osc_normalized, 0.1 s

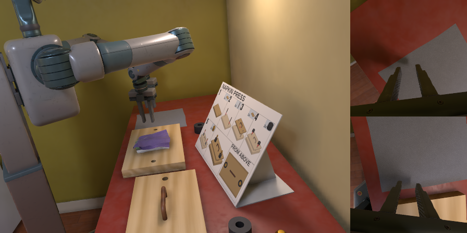R 471 81 59, 6 6 -100, 68 -74 0, 36. L 588 274 59, 7 5 -100, 59 -81 0, 37. Base. Camera -61 -1123 565, 46 81 -36, 83 -54 -14

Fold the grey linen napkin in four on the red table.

[0.034, -0.022, -0.009, -0.022, 0.013, 0.074, 0.40, 0.041, -0.009, -0.009, -0.010, 0.026, 0.110, 0.42, 0.000, 0.000, 0.000]
